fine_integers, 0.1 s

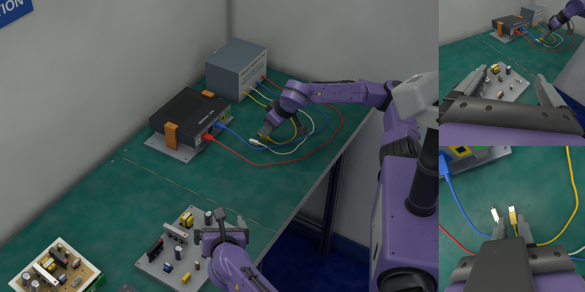R 460 -437 893, 41 -21 -89, -47 -88 -1, 25. L 509 79 1020, 32 -87 -39, -95 -30 -11, 94. Base. Camera 293 967 2084, 17 -73 -67, -98 -21 -2
46018,-43651,89276,28668,-7148,6977,2471,50891,7912,102048,17388,-13810,12608,9400,0,0,0

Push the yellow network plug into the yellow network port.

45821,-43743,89020,28584,-7239,6858,2471,50910,7942,102025,17391,-13808,12610,9400,-4,0,1
